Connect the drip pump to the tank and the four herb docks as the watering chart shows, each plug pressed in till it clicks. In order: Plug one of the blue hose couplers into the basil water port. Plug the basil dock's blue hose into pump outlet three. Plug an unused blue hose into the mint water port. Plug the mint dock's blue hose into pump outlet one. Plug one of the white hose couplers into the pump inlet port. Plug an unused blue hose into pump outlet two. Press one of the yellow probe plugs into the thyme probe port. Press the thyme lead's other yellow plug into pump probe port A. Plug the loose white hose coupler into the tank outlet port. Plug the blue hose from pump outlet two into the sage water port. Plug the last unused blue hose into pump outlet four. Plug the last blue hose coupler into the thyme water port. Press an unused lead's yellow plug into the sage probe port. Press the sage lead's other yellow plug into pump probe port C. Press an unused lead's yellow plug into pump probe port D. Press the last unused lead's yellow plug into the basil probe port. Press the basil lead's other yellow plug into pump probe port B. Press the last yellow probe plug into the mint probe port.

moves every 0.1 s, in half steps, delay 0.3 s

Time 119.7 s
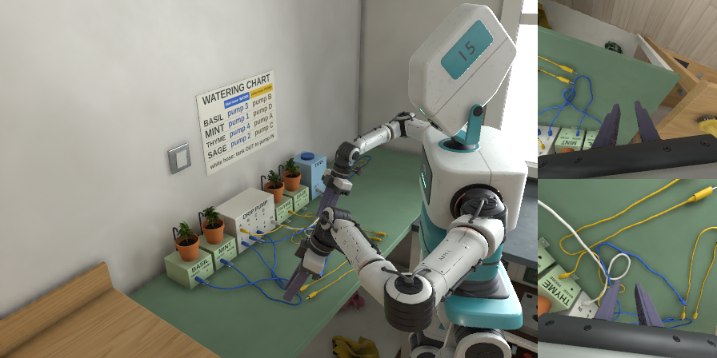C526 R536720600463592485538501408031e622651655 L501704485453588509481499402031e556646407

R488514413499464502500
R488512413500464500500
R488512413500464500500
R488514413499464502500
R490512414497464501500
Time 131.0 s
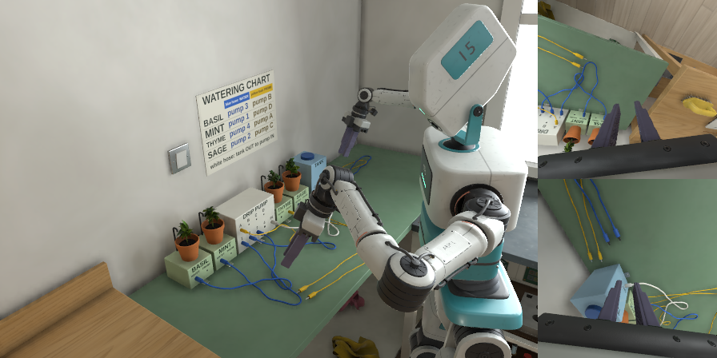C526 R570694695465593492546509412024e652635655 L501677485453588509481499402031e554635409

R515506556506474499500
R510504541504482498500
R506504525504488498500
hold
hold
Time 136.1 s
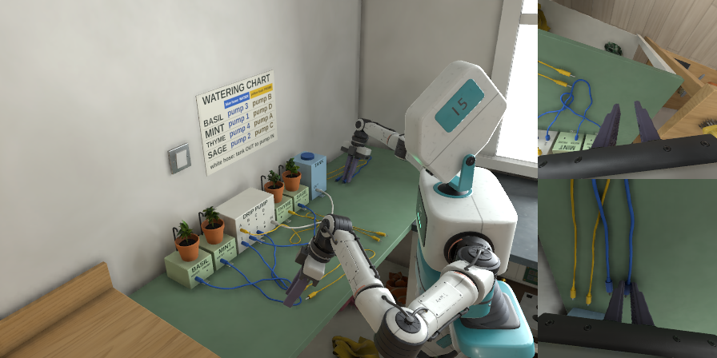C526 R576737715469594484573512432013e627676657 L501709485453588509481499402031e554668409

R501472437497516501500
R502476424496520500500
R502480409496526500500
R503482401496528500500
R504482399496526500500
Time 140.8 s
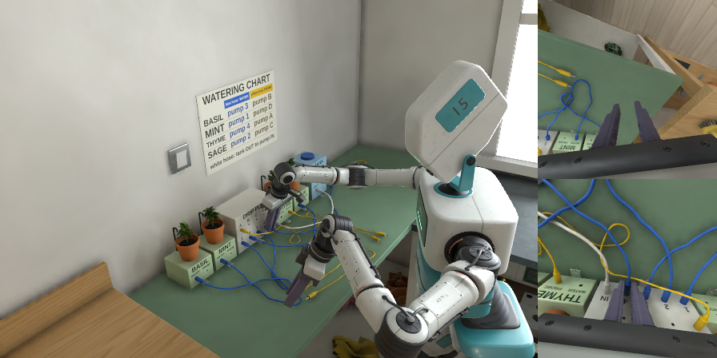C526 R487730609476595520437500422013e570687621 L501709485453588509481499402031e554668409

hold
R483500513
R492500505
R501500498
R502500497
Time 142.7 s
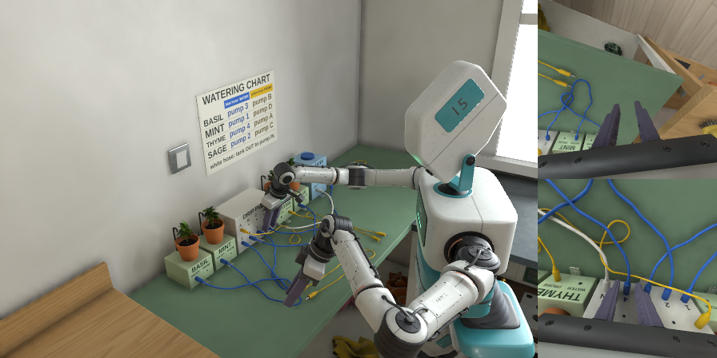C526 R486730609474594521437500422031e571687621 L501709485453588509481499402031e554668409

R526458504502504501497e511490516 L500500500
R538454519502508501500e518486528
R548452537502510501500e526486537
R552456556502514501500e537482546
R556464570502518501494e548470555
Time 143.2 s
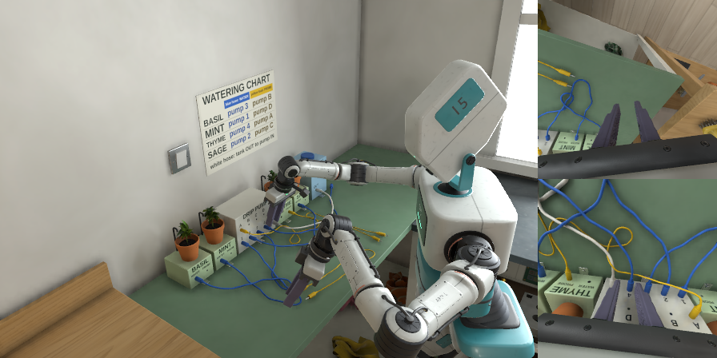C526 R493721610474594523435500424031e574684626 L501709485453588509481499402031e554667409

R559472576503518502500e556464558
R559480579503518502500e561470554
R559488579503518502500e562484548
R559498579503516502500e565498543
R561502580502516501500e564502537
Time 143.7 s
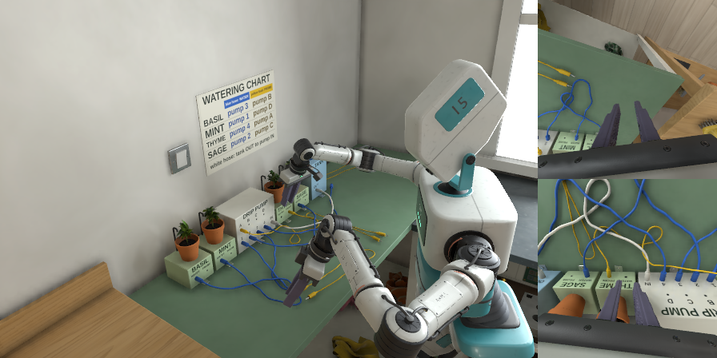C526 R508712629475592529424500435024e588677641 L501709485453588509481499402031e554667409

R563504581503518499500e564500533
R563508581504518500500e567500529
R561506580505518503500
R561508580504518500500
R561512580504518500500
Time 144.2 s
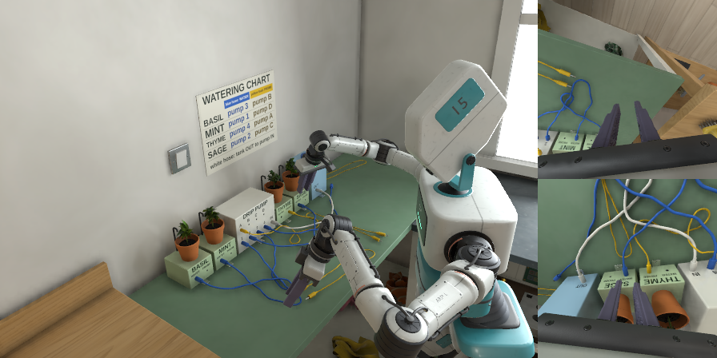C526 R525712652478591536414500449024e607677652 L501709485453588509481499402031e554667409

R559518579504518500500
R559526576503516502500
R556536572503516502500
R555542571506518501500
R548540563504516500500
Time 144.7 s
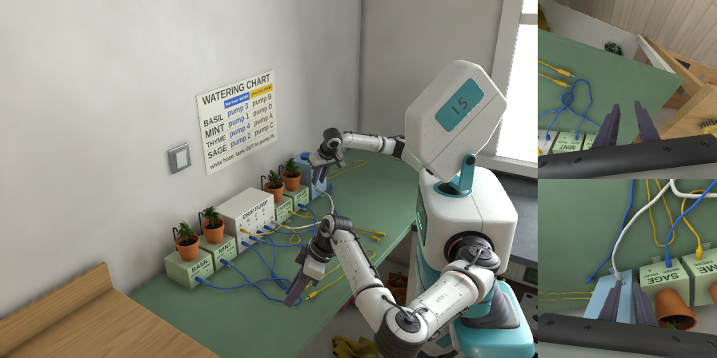C526 R540716672483589542407500462024e622676656 L501709485453588509481499402031e554667409

R540534553504512500500
R530524539504510500500
R519516523
R508508510500502500500
hold
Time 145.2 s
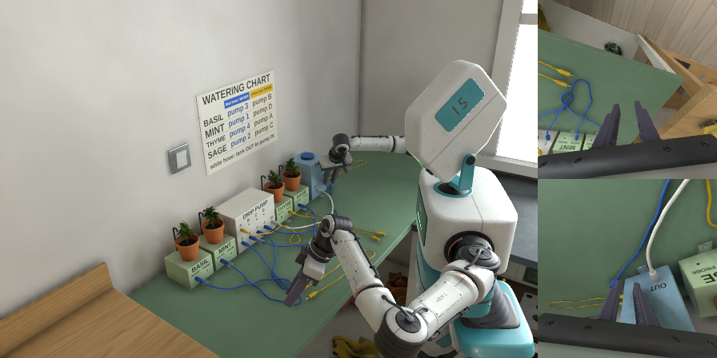C526 R554727690488587548403500477024e637674657 L501709485453588509481499402031e554667409

hold
R500516500
R500532500
R500538500
R501538498
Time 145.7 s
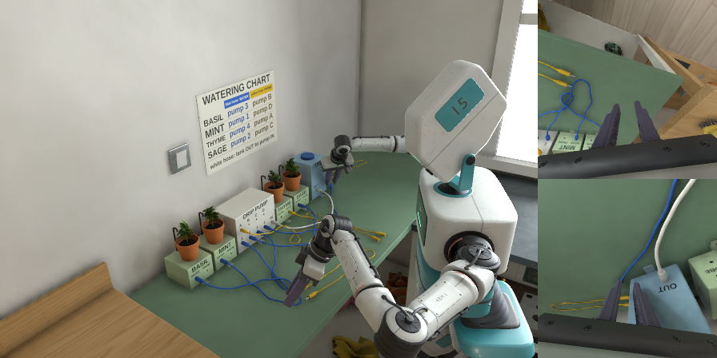C526 R555729691489587548403500478024e638674657 L501709485453588509481499402031e554667409

R501532498
R500524500
hold
R500504500
R500500500500500500476
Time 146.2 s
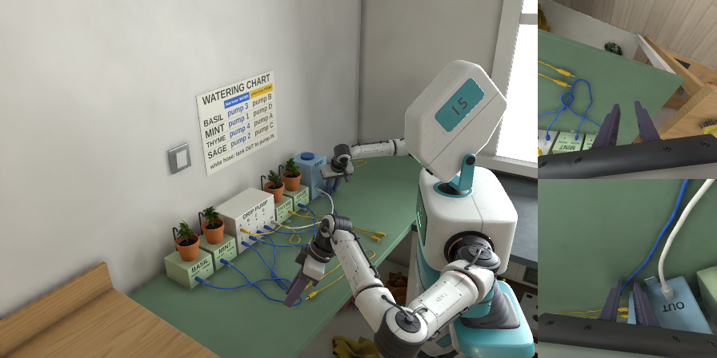C526 R555738691489587549403500478024e638675657 L501709485453588509481499402031e554667409

hold
hold
hold
hold
hold
hold
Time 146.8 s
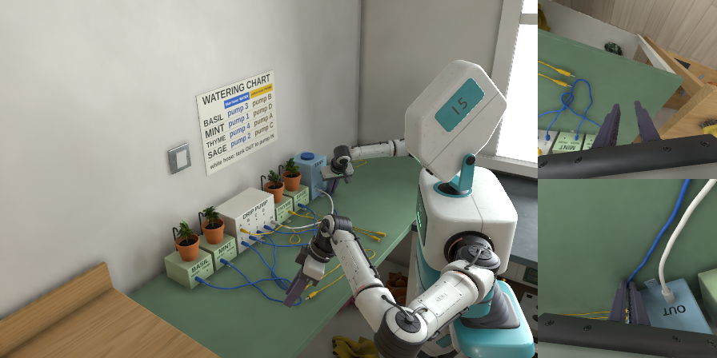C526 R555739691489587549403500478004e638675657 L501709485453588509481499402031e554667409

hold
R509494494500498500500
R517490487500496500500
R528490482500486500500
R536494475500474500500
R540496473498468499500
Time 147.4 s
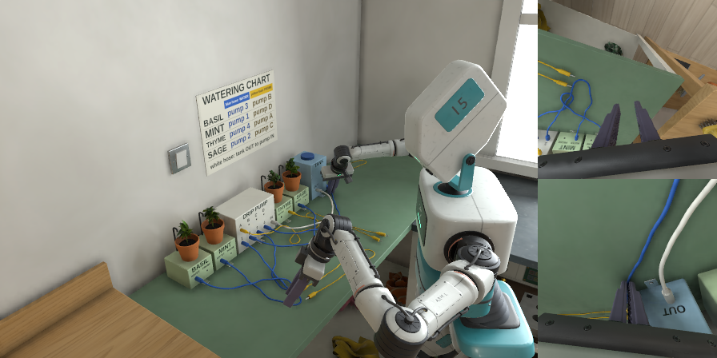C526 R557738690488587549403500476004e640674657 L501709485453588509481499402031e554667409

R540498473498466499500
R540502473498468499500
R539504475500474500500
R530506478499484502500
R519508484497494501524
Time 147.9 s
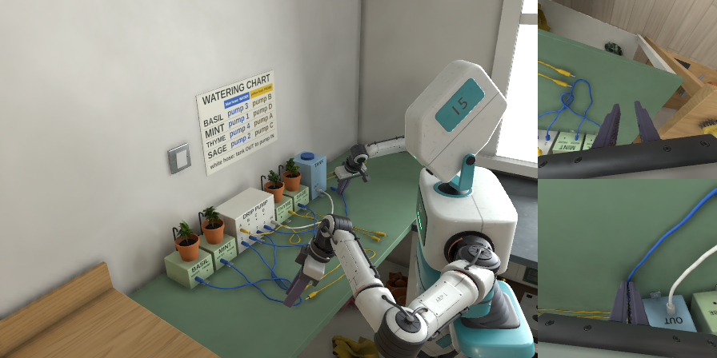C526 R567737684476587544412500452004e659663653 L501709485453588509481499402031e554667409

R510506492498498499500e509502496
hold
hold
hold
hold
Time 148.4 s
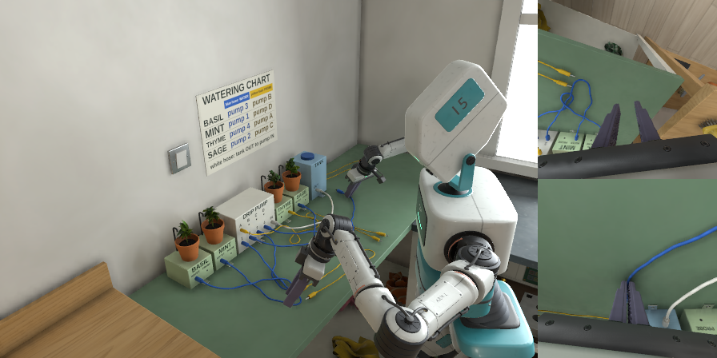C526 R573738679471587541418500443004e665660650 L501709485453588509481499402031e554667409

hold
hold
R500490500
R500480500500502500500
R501472503500506500500
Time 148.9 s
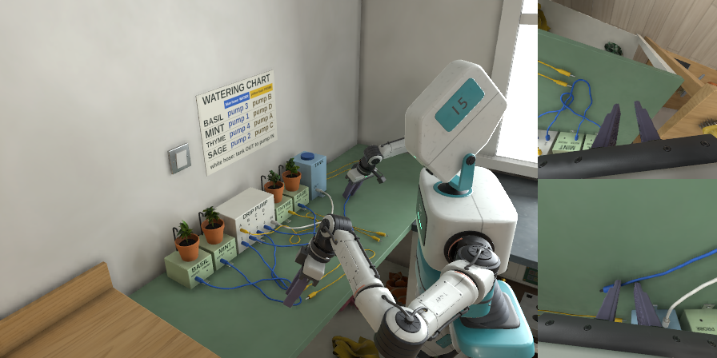C526 R573738679472587541418500443028e665660650 L501709485453588509481499402031e554667409

R502468504498512499500
R503472507498520499500
R505480508498526499500
R505490510498532499500
R505496510497536498500
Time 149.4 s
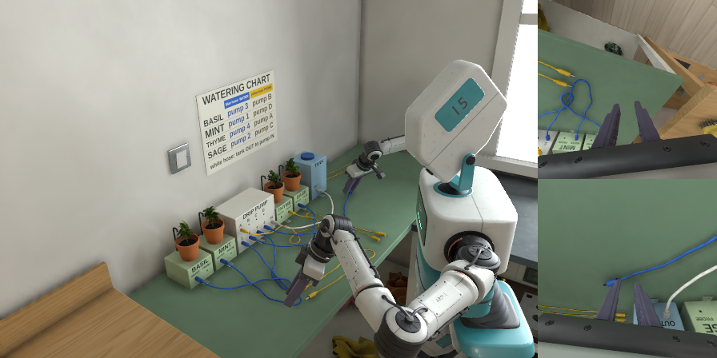C526 R573731680475587542414500449028e664661650 L501709485453588509481499402031e554667409

R506498509497536498500
R506498509497536498500
R507498511497536498500
R505496510497536501500
R506496509497536501500
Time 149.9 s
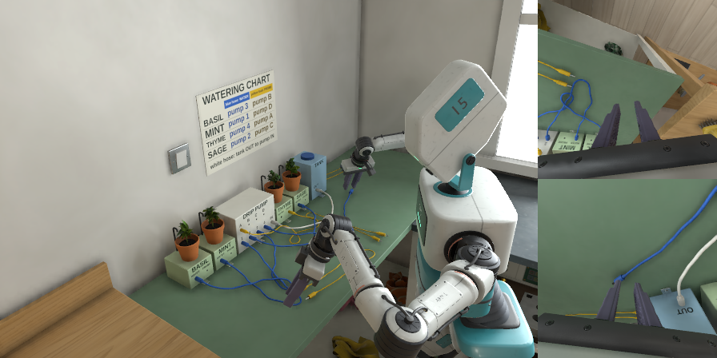C526 R575729682490589545402500479028e656665654 L501709485453588509481499402031e554667409

R506496509496534500503
R505498510496534500500
R505498510497536501500
R506498509497532501500
R505498508498526499500
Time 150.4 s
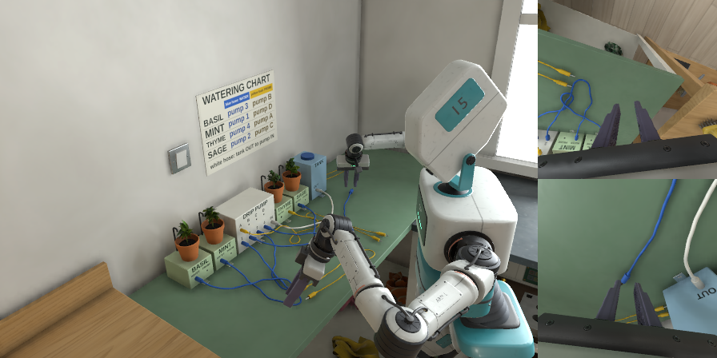C526 R577728685506591542401500513028e647670656 L501709485453588509481499402031e554667409

R504498505500518500500
R501500503500512500500
hold
R500500500
hold
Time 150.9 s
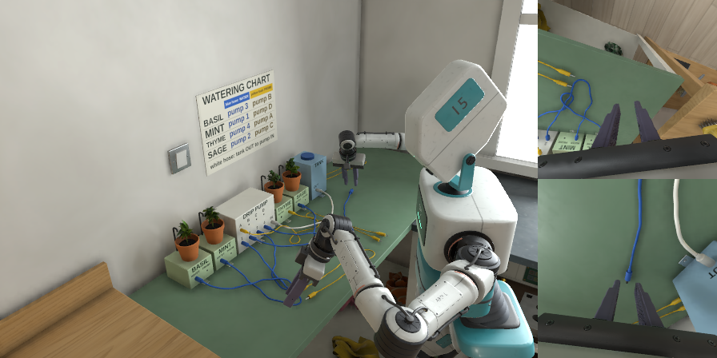C526 R578728687515591537407500537031e643672657 L501709485453588509481499402031e554667409

hold
R499516502
R499532502
R499540502
R500542500
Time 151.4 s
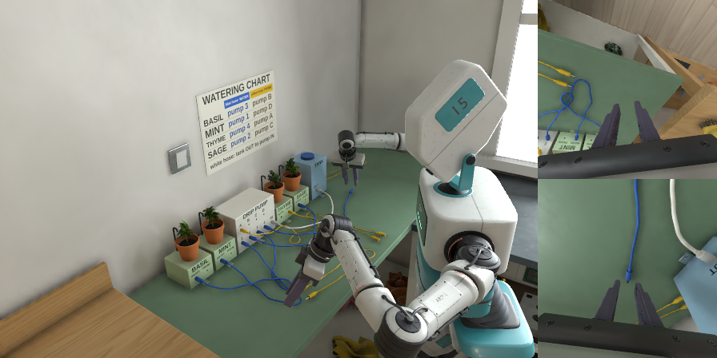C526 R578728687516591537408500539031e642673657 L501709485453588509481499402031e554667409

R500534500
R500524500
hold
hold
R500502500499498502469
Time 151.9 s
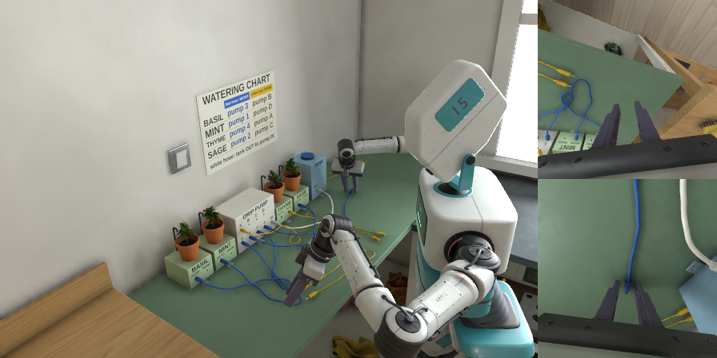C526 R578738688516591537408501539031e642673657 L501709485453588509481499402031e554667409

hold
R500502500500500500500
hold
hold
hold
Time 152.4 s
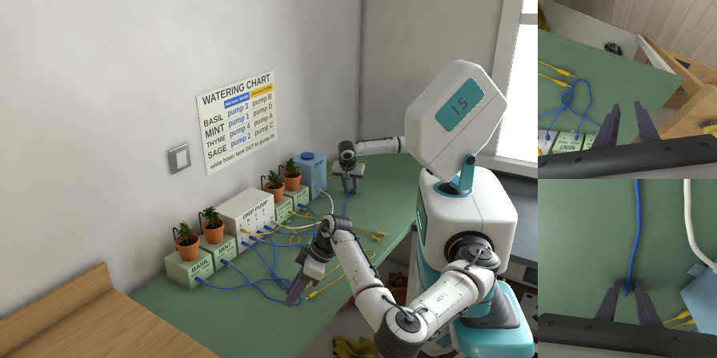C526 R578739688515592537408500538026e642673657 L501709485453588509481499402031e554667409

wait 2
R500492500
R500478500
R498460499
R494450494500498500500
R483448485501490498500
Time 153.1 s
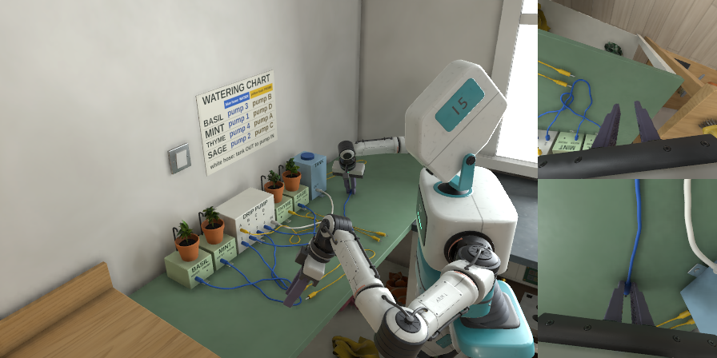C526 R578738687515592537408500538013e643673657 L501709485453588509481499402031e554667409

R472454473501484498500
R458468458500476500500
R446482446500470500500
R440490442500468500500
R436492440498466499500
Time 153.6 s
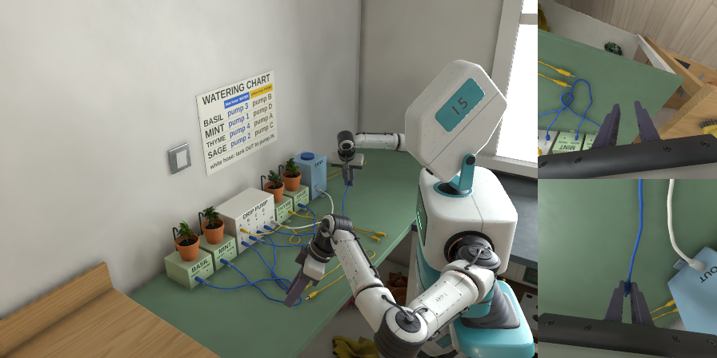C526 R574726684513591538405500532013e640673657 L501709485453588509481499402031e554667409

R437492438498464499500e456510499
R437494438500464500500
R436496437499466502500
R437500438499466502500
R437502438500464500500
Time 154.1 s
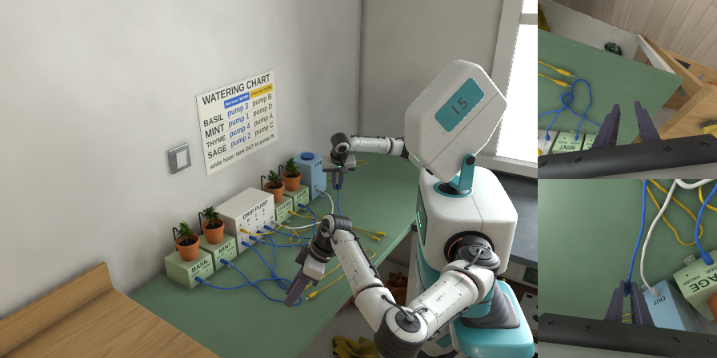C526 R558722668501592540400501500013e629677657 L501709485453588508481499402031e554667409

R438508436500464500500
R438512436500466500500
R437514438499466502500
R436516440499464502500e456506484
R439518439500464500500
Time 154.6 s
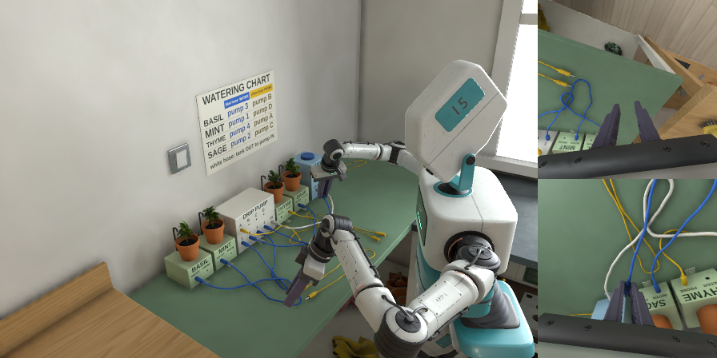C526 R539723648486592538407501464013e612682653 L501709485453588508481499402031e554667409

R439516439500464500500
R438516441499466502500
R441518452499470502500
R446520466500476500500
R453520488500484500500
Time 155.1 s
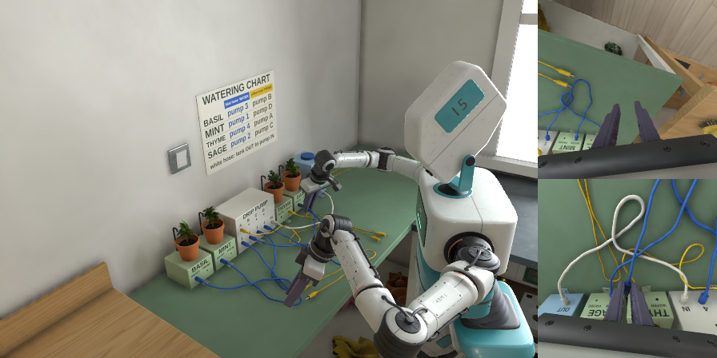C526 R521727631474592531425501434013e599685647 L501709485453588509481499402031e554668409

R463518503499490502500
R476514509
R485508509
hold
hold
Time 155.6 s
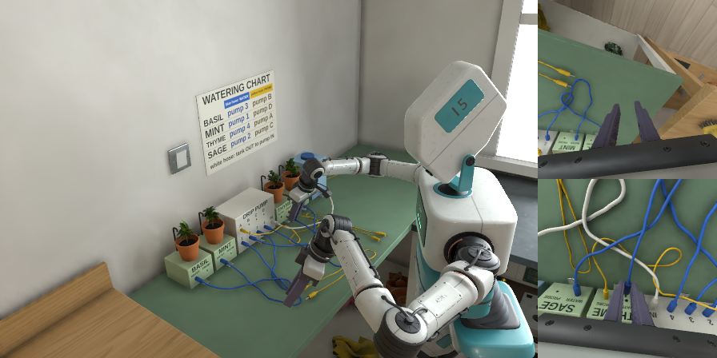C526 R509732625470592525437500423013e593687644 L501709485453588509481499402031e554668409

R500500500
hold
R499500502
R495500504
R491500506498500499500
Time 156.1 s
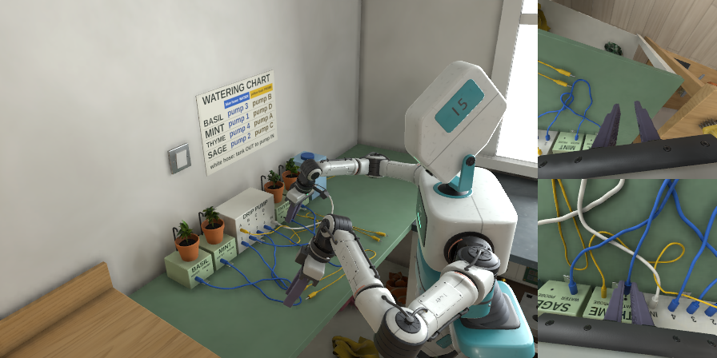C526 R507733626469592525437500422013e593688643 L501709485453588509481499402031e554668409

R488500509
R484500511
R485500512
R484498514
R482498517
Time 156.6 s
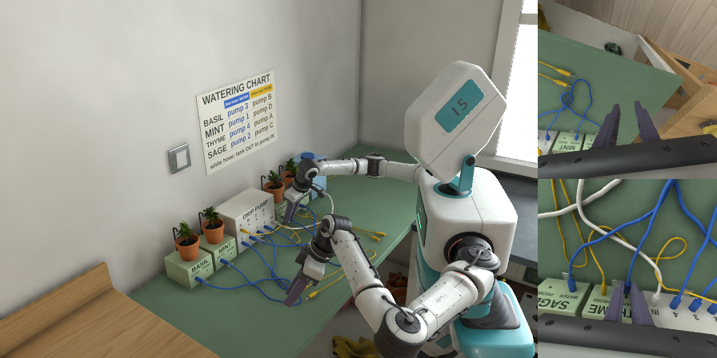C526 R504733628470592524437500422013e591687642 L501709485453588509481499402031e554668409

R481498516
R480498518
R478498520
hold
R484498514
